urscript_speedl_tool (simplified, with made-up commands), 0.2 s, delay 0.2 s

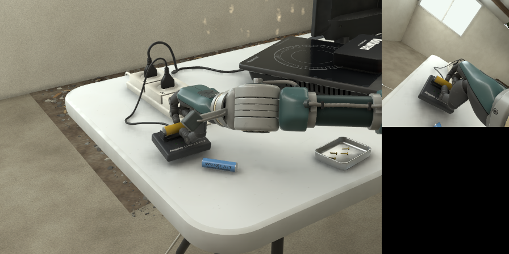R -39 420 842, -37 84 41, -43 -54 72, 4, tips 18 34 106, 18 61 108, 6 45 62, -10 43 56, -22 42 51. Camera 467, -2 44 90, 100 4 0

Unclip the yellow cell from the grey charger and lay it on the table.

speedl(in_tool([0.000, -0.001, 0.000, 0.00, 0.00, 0.00]), a=5)
rq_move(255)
set_thumb([0.000, 0.000, 0.000])
set_index([0.000, 0.000, 0.000])
set_middle([0.000, 0.000, 0.000])
set_ring([0.000, 0.000, 0.000])
set_little([0.000, 0.000, 0.000])
